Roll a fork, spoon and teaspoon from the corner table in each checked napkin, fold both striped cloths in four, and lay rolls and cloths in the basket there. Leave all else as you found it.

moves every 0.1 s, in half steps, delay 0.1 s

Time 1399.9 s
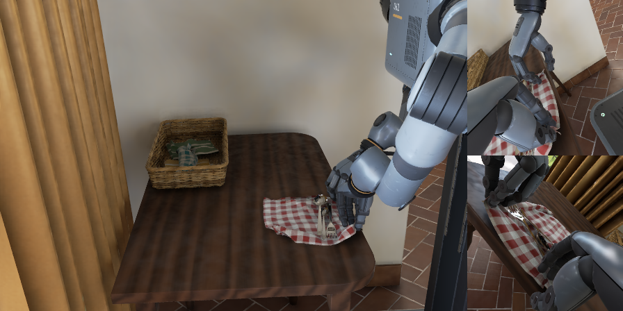C524 R572663533490599497406490468030t517524623i526570625m506569625r485570621e641591617 L567657495500600501512501401000t516463624i524450625m506452625r487452621e570552404

R500502500
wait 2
R498502500t500505500i500495500m500495500r500495500
R496502498
R496500498i499495500m500495500r500495500
R496502500t500503500i499494500m500495500r500495500
R496502500t500503500i499494500m500495500r500495500
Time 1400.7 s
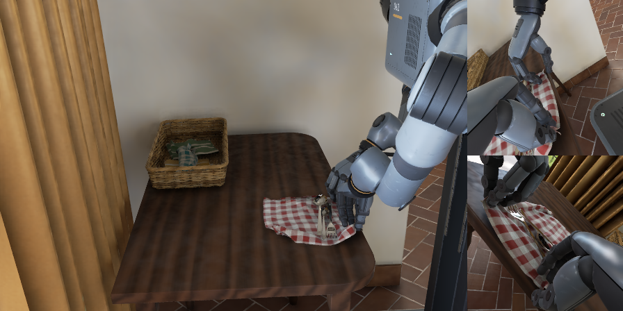C524 R571664533490599497406490468020t517528623i525565625m506565624r486565621e641592616 L567657495500600501512501401000t516463624i524450625m506452625r487452621e570552404

R496500500t500503500i499494500m500495500r500495500
Rt500504500i499493499m500495500r500495500
R496502500t500504500i499493499m500495500r500495500
R496500500t500504500i499494500m500495500r500495500
Rt499500500i500495500m500495500r500495500
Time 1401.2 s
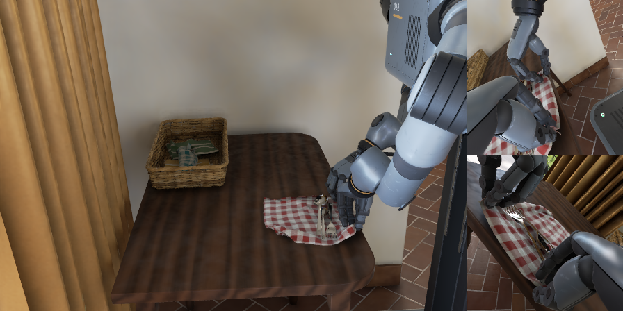C524 R570663532490599497406490468008t517532624i524556625m506557624r487557621e640592616 L567657495500600501512501401000t516463624i524450625m506452625r487452621e570552404

Ri499495500m500495500r500495500
Ri499494499m500495500r500495500
R498500500t500501500m500495500r500495500
Rt500508498m500499499
R500500500t501518495i499492497m500497498
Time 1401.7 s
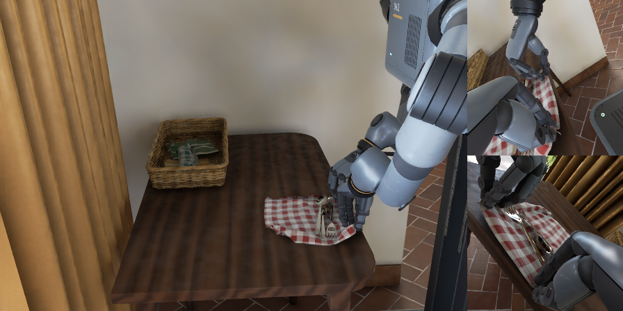C524 R570663532490599497406490468002t517531624i524548624m506550625r487550621e640593616 L567657495500600501512501401000t516463624i524450625m506452625r487452621e570552404

R498498500t503528490i499488494m500494496
Rt503529489i499487494
L498500498
hold
Rt503528488i499486493m500496498
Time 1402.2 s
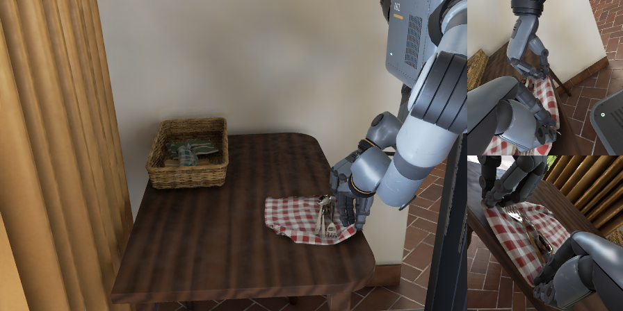C524 R570663533491600497406490468000t517534624i523547624m506546622r487548621e640592616 L567657495500600501512501401000t516463624i524450625m506452625r487452621e570552404

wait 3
R492494499
R492490499
R492488499
R498492500t503524491i499487494m500496499
R498492502t502516495i499492496m500498500
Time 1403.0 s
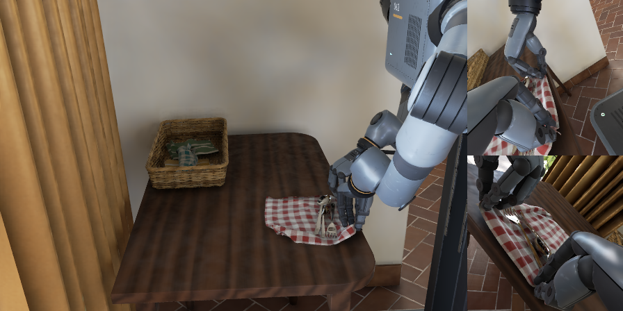C524 R569662532490599497406490468000t516536623i523547624m506547622r487548621e640592616 L567657495500600501512501401000t516463624i524450625m506452625r487452621e570552403

R498492502t502512496i499493497m500499500
R496490500t502512496
R496490500
R494490503e491498507
R494490503
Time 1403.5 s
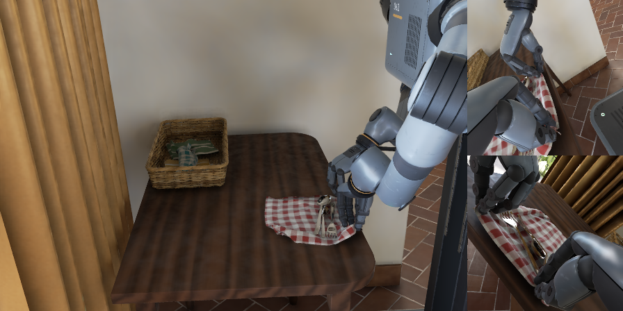C524 R568659533490599497406490468000t516536623i524548624m506548624r487548621e640592617 L567657495500600501512501401000t516463624i524450625m506452625r487452621e570552403

hold
hold
hold
R496496500500502498500 L496494500500500498500
R494490501502504496500 L490488499500502496500
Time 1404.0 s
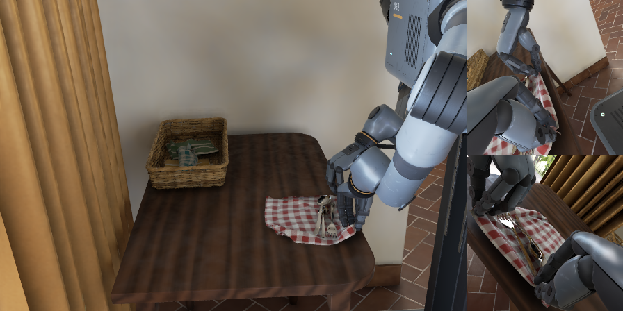C524 R568658533490600497406490468000t516536623i524548624m506548624r487548621e639592618 L567657495500600501512501401000t516463624i524450625m506452625r487452621e570552404

R492488501501504494500 L488488499
R492490499501506494500 L488488499500502496500
R492490499502506496500 L488490497500502496500
R492490499502504496500 L488490497498502496500
R490490501502506496500 L488490499498504496500
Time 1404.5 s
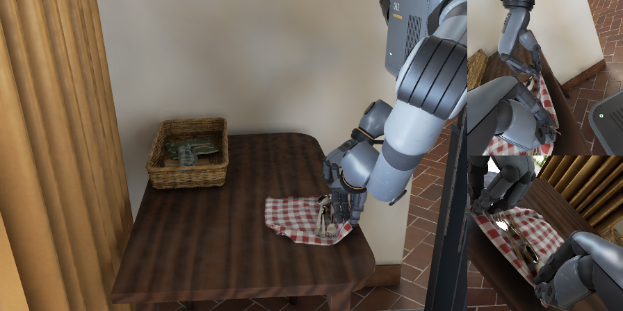C524 R566655533495600499404495472000t516536623i524548624m506548624r487548621e638594616 L564654495504600501510500401000t516463624i524450625m506452625r487452621e566547405

R488492501501506494500 L486492500500504496500
R488492501501506494500 L486494500501504494500
R488492501501506494500 L486492500501504494500
R488492499501506494500 L486492500500504496500
R488494499503506494500 L484494498500504496500
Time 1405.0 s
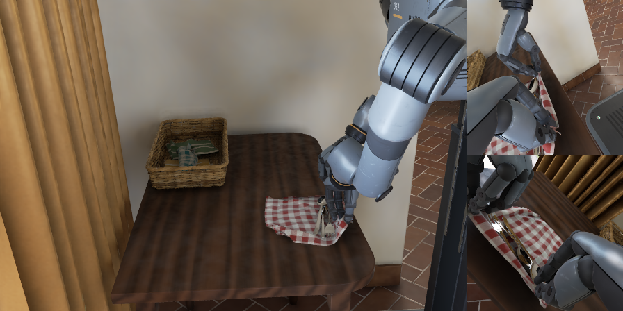C524 R563653533501600500402501478000t516536623i524548624m506548624r487548621e637596613 L561651495509600501506500400000t516463624i524450625m506452625r487452621e561542408

R488494501503506494500 L484494500499504494500
R488494501501506494500 L484494500499504494500
R488496501501506494500 L484496498500504496500
R488496499501506494500 L484496500502504496500
hold
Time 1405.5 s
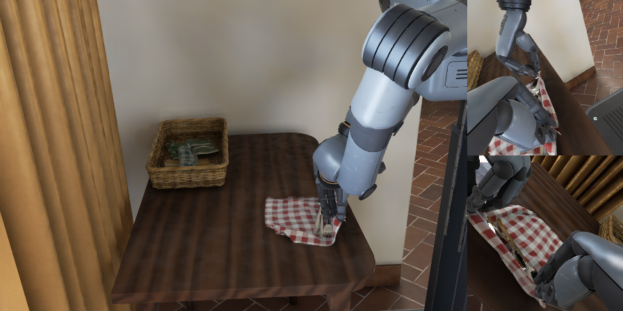C524 R559652533508600501402508484000t516537623i524548624m506548624r487548621e634600608 L556650495514599500502500400000t516463624i524450625m506452625r487452621e556537412

R498498500
hold
hold
hold
hold
R492500501501502494500 L490502499500502496500
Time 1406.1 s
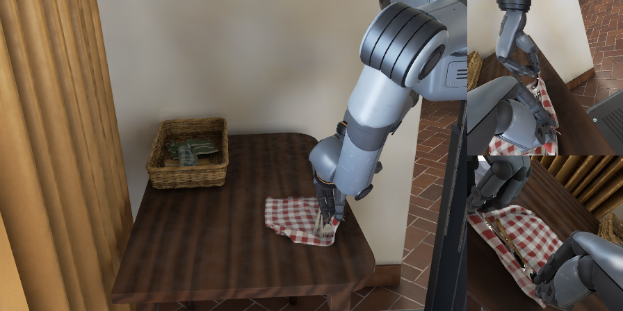C524 R559651533508600501402508485000t516537623i524548624m506548624r487548621e634601608 L556650495514599501502500400000t516463624i524450625m506452625r487452621e556537413

R484500500501504490500 L482502498499502494500
R482502500501504490500 L480504498501502492500
R484504502501504490500 L482504498501504492500
R484504502501506490500 L482504498501504492500
R484502500503506490500 L484506498499504492500
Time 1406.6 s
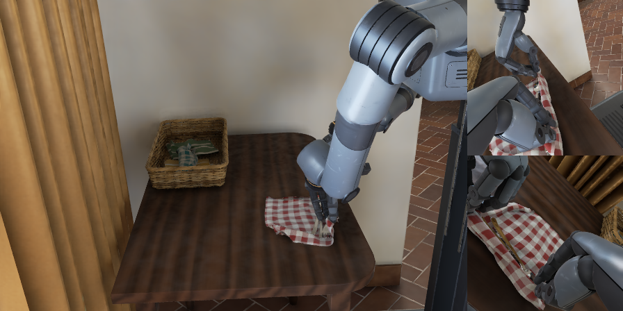C524 R556652533516599502402516488000t516537623i524548624m506548624r487548621e630604604 L552651495519598501499501400000t516463624i524450625m506452625r487452621e552536416

R484504502503506490500 L484506498499504492500e489508511
R486506502501506490500e481510488 L484506498501504494500e493510509
R486506500501506492500 L483508496501502494500
R486508502501506492500t502513496m500497499 L484510498501502492500
R488510501501506490500t503516495i499490496m500496498 L486512498501502492500
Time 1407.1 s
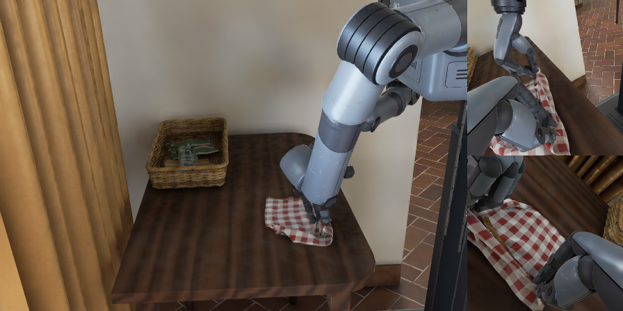C524 R552653533525597502403525494000t516537623i524548624m506548624r487548621e625607600 L548652494526596501496502400000t516463624i524450625m506452625r487452621e549538420

R488510501501506490500t503518494i499489495m500495498 L484512500501504494500
R488510503501506492500t503520492i499487494m500495497 L484512498501504494500
R488510501499506494500t504523491i499486494m500493497 L488512499499502494500
R490512501499506494500t504525489i499484492m500493496 L490514499500502496500
R490512503499504494500 L492514499502504498500
